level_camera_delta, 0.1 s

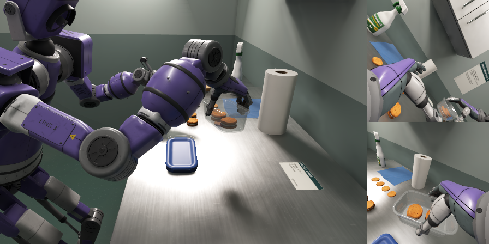R 125 276 672, -6 94 33, 94 -6 34, 84, tips 15 -4 125, 21 99 126, 4 91 126, -12 92 122. L -4 267 965, 42 -9 -90, -91 1 -42, 96, tips 15 21 118, 21 -115 119, 4 -116 120, -12 -116 116. Camera 450, 0 43 90, 100 -1 0

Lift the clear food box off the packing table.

R479492549501496501485t499527502i499487502m501485498r500494500 L506502486495499499500t501500500i500500500m500500500r500500500
